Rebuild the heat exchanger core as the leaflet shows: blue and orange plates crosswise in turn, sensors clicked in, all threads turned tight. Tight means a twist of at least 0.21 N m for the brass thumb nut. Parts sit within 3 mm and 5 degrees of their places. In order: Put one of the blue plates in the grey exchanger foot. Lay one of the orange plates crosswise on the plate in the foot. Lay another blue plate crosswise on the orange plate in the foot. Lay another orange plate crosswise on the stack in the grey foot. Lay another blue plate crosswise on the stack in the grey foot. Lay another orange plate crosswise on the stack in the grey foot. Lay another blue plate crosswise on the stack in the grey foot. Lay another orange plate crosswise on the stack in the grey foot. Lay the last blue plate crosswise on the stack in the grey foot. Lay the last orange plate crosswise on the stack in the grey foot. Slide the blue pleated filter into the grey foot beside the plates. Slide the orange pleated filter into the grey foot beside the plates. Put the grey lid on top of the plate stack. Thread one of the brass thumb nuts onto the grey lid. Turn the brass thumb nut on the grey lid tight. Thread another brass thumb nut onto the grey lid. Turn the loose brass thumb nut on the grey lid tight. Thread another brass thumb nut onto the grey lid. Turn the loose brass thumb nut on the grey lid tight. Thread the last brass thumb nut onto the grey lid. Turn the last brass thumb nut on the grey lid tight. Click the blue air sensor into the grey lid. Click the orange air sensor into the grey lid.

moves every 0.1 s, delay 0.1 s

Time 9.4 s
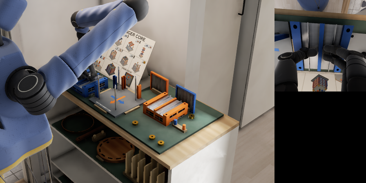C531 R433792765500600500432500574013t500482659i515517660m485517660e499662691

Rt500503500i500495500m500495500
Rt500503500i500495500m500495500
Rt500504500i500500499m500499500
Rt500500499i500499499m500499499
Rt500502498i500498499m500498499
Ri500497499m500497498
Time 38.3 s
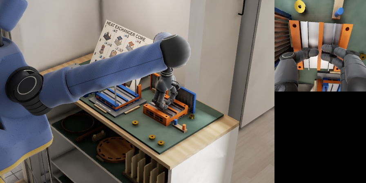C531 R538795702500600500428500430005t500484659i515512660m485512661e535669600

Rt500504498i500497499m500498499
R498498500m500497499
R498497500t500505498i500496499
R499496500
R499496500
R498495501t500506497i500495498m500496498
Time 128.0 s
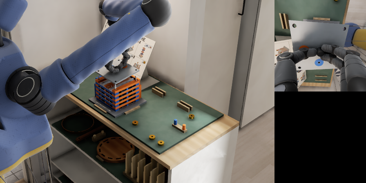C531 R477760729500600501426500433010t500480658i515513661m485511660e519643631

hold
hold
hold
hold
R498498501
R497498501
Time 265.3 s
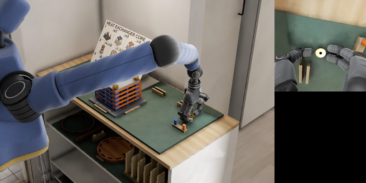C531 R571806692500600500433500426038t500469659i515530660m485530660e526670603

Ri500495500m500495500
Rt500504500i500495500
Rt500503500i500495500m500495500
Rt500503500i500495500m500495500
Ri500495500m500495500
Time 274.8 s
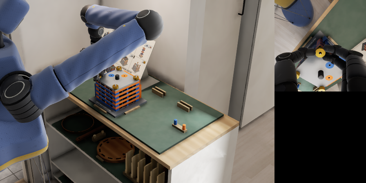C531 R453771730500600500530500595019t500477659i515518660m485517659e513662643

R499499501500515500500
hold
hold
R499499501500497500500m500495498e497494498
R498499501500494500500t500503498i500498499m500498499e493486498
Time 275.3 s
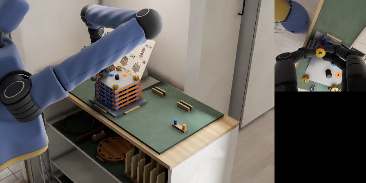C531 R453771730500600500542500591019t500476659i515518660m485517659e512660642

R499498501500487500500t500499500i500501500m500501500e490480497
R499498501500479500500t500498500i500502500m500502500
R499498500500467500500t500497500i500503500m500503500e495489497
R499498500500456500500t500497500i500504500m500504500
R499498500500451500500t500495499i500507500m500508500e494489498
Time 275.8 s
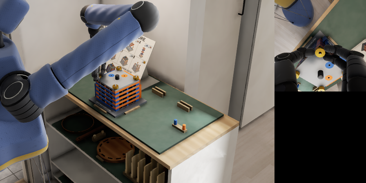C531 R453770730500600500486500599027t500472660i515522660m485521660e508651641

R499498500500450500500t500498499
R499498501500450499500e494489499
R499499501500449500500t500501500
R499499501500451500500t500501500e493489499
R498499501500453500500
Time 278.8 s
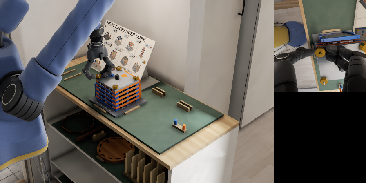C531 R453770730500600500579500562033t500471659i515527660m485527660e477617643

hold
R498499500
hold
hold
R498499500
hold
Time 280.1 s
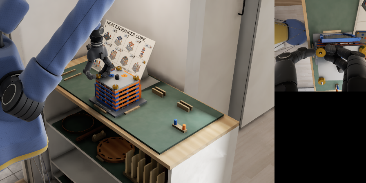C531 R453770730500600500581500558023t500476659i515520660m485521660e478618643

R498499501500505499500i500495500
R498500501500511500500i500500499m500499501
R498500500500519500500t500503498i500498498m500499499e506505499
R498499500500532500500t500507498i500496498m500496498
R498499500500543500500t500508497i500494498m500494497e512510499
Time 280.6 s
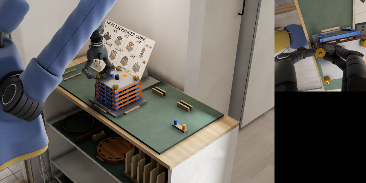C531 R452770730500600500594500533021t500476658i515519660m485520660e480619642

R498499500500549500500
R499499500500550500500t500507497i500493497m500493497
R499499500500550500500m500494498e515513498
R498499500500551500500
R498499500500551500500m500495498
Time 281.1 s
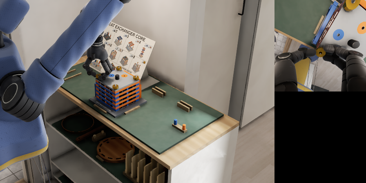C531 R452770730500600500578500438019t500477658i515518660m485518660e487625642

R498499500500550500500e513513499
R498499500500550500500
R498499500500550499500
R498499500500551500500e512514500
R498499500500551500500
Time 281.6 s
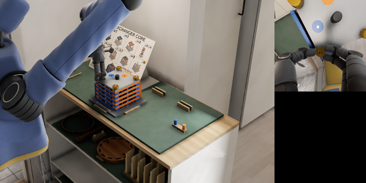C531 R453770730500600500498500400019t500477658i515518660m485518660e494632641

R498499500500550500500
R497499500500550499500e511513501
R497499500500550499500
R497499500500550500500e509512501
R498499500500551500500
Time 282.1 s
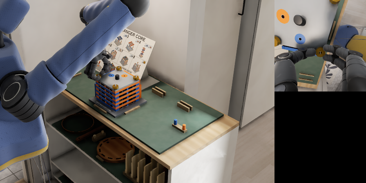C531 R453770730500600500426500433019t500476658i515517660m485518660e499639641

R498499500500551500500
R498499501500550500500e509514501
R498499501500550500500
R497499501500550500500e508512501
R498499501500551500500
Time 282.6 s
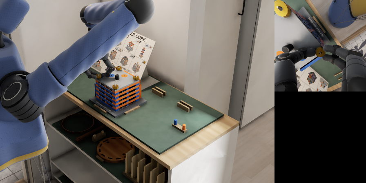C531 R453770730500600500402500519019t500476658i515517660m485518660e504645641

R498499501500551500500
R498499501500550500500e507512501
R498499501500550500500
R498499500500550500500
R498499501500551500500e507513500
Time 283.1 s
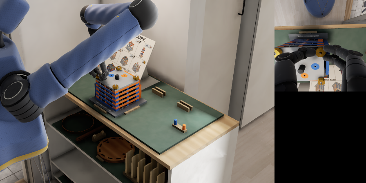C531 R453770730500600500455500589019t500476658i515517660m485518660e508652641

R498499500500551500500
R498499500500551500500e506511501
R499499500500551500500
R499499500500544500500
R499499500500526500500
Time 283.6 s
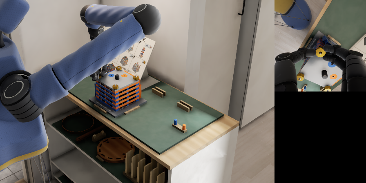C531 R453770730500600500546500589019t500477658i515517660m485518660e511657642

hold
hold
R499499500500497500500m500496498e496492498
R499498500500494500500t500503499i500497499m500498500e491484498
R499498500500487499500t500499500i500501500m500501500e489479498
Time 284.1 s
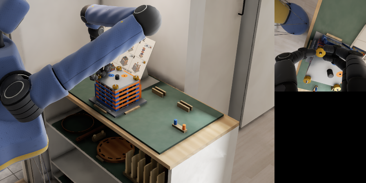C531 R453770730500600500544500590020t500477658i515518660m485519660e509654642

R499498501500479500500t500498500i500501500m500502500
R499498501500467500500t500497500i500503500m500503500e494488497
R499498500500457500500t500496500i500503500m500504500
R498497500500452500500t500495500i500508500m500507500e493488498
R499498500500451500500t500498500
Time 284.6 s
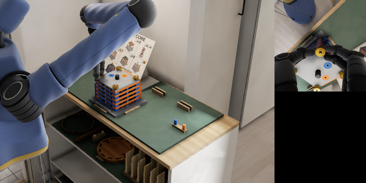C531 R453770730500600500485500599029t500472658i515523660m485524660e505647641

R499499501500451500500
R499499501500453500500m500501500e494492500
R499499501499453500500e497497501
R498499501500453499500
R498500501500451500500
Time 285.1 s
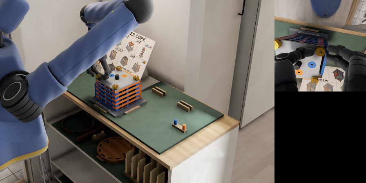C531 R453770730500600500410500544034t500471658i515527660m485527660e503643641

R499498501500451500500e493490500
R499498501500451500500
R498499500500451499500
R498499500500451499500e491489500
R498499501500451500500
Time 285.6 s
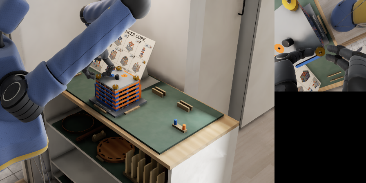C531 R453770730500600500406500465034t500471658i515527660m485527660e498638641

R499499501500451500500e491488500
R499499501500450500500
R498498500500450500500
R498499500500450500500e490489500
R498499501500451500500
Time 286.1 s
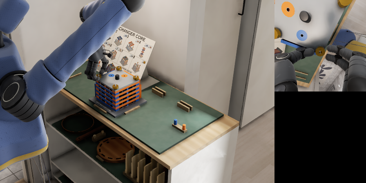C531 R453770730500600500478500402034t500471658i515528660m485527660e493631641

R499499500500451499500
R499498500500451499500e489489500
R499499500500451500500
R498499500500450500500e488489501
R498499500500451500500
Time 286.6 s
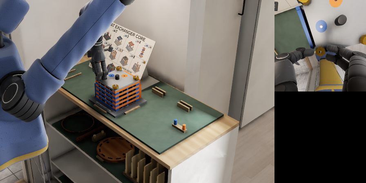C531 R453770730500600500556500417034t500471658i515528660m485527660e486625641

R498499500500451500500e487488502
R499499500500450500500
R499499500500451500500
R499498501500450500500e486490502
R499499500500450499500
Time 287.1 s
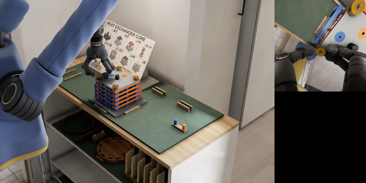C531 R453770730500600500600500492034t500471658i515528660m485527660e479618642

R498499500500449499500
R499500500500448500500e486491504
R499500500500450500500
R499500500500466500500
R499500500500485500500
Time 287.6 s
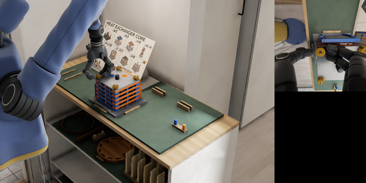C531 R452770730500600500570500571034t500471658i515528660m485527660e471613644

hold
hold
R498499501500501500500t500503500i500497500m500497500
R498499501500502500500t500506500i500495500m500495500
R498499500499503500500t500505500i500495500m500495500
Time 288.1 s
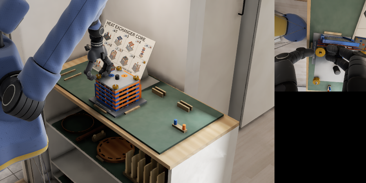C531 R453770730500600500571500570027t500475658i515524660m485524660e472613644

R498499500500503500500i500495500m500495500
R499499501500503500500t500497500i500495500m500495500
R499499501500505500500t500497500i500495500m500495500
R499499501500511499500i500495500m500494500
R498499500500519499500i500495500m500500499
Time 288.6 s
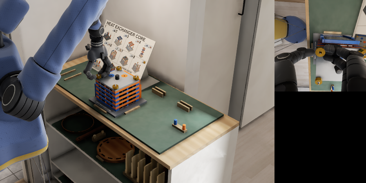C531 R453770730500600500580499560023t500473659i515518660m485518661e473614644

R497499500500533500500t500503499i500499499m500499499e510507499
R498500500500545500500t500506498i500498498m500497498
R499500499500551500500t500508497i500496497m500493497
R498499499500552500500t500507497i500495497m500493497e517513498
R498499500500552500500t500507498i500494497m500492497
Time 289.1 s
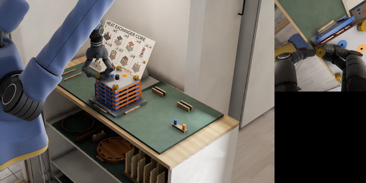C531 R453770730500600500600500492019t500477658i515517660m485519660e479619643

R498499500500552500500e515513498
R498499500500552500500
R497498500500552500500
R497499500500552500500e515513499
R497499500500552499500
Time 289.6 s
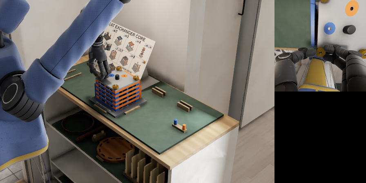C531 R453770730499600500552500415018t500477658i515517660m485518660e487625641

R497499500500552499500
R497499500500552499500e513514499
R497499500500552500500
R497499501500551500500e511513501
R497499501500550499500
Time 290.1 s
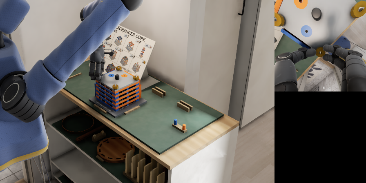C531 R453770730499600500462500408018t500477658i515517660m485518660e494632641

R497499501500549499500
R497499501500550500500e511514501
R497499501500550500500
R497499502499550500500
R498499502500550500500e509513502
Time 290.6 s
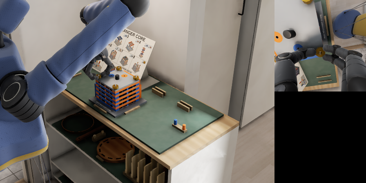C531 R453770730500600500402500481018t500477658i515517660m485518660e499639641

R498499502500550500500
R498499502500549500500
R498499502500549500500e508513501
R498499502500550500500
R499499501499550500500e507512501
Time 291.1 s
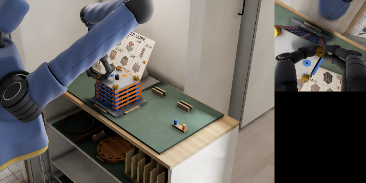C531 R453770730500600500424500565018t500476658i515516660m485518660e504645641

R499499501500550500500
R499499501500550500500
R499499501500549500500e508512500
R499499501500550500500
R499499501500550500500e507511500
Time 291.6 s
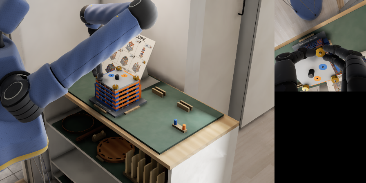C531 R452770730500600500495500600018t500476658i515516660m485518660e507651642

R499499500500549500500
R499499500500540500500
R499499500500522500500
hold
hold
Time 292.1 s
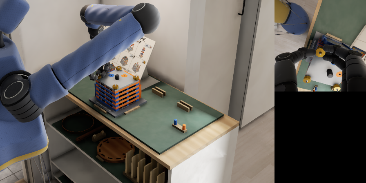C531 R453770730500600500548500588018t500477658i515517660m485518660e509655642

R499499500500497500500t500506497i500496498m500495498
R499498500500494500500t500502499i500498499m500498499
R499498500500487500500t500499500i500501500m500501500e499496497
R499498500501480500500t500498500i500502500m500502500
R499498500501467500500t500497500i500503500m500503500
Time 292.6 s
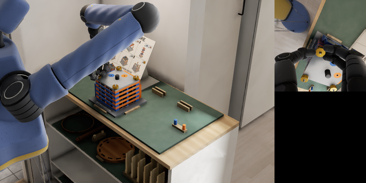C531 R453770730500600500532500595022t500475658i515518661m485520661e508653642

R499498500500456500500t500496500i500504499m500504499e495490498
R499498501500451500500t500494500i500509499m500508499
R499498501500450500500t500498500i500509499m500506499e493488499
R499499501500451500500i500505500m500504500
R498499501500451500500
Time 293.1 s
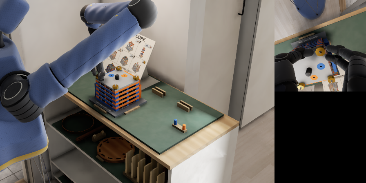C531 R453770730500600500450500587035t500471658i515528660m485527660e505647641

R499499500500450500500e493490499
R499499500500450500500i500499500
R498498501500451499500e492488500
R498499501500451499500
R498499501500450500500e491488500
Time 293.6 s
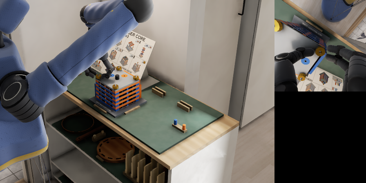C531 R453770730500600500401500515034t500471658i515527660m485527660e501641641

R499499501500451500500
R499498501500451500500
R498499500500450500500e492490501
R499499500500451500500
R498498501500451500500e490488500
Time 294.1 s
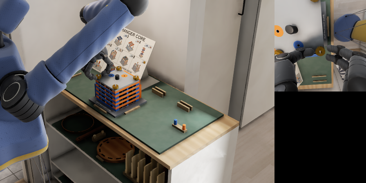C531 R453770730500600500427500431034t500471658i515527660m485527660e496635641

R498499500500451500500
R499499500500451499500
R499499501500450500500e489488501
R499499501500451500500
R498498501500451500500
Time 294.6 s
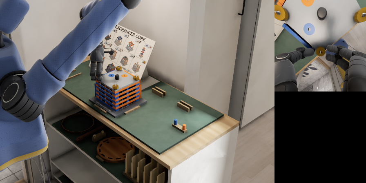C531 R453770730500600500509500400034t500471658i515527660m485527660e490628642

R498499499500450500500e489489501
R499499500500451500500
R498499500500451500500
R498499500500451500500e487490501
R499498500500450500500
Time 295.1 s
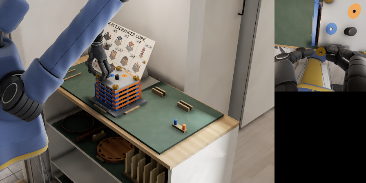C531 R452770730500600500584500445034t500471658i515527660m485527660e483622642

R499498500500449500500
R499499501500449500500e486488502
R499500500500449500500
R498499500500448500500
R499500500500448500500e486490503
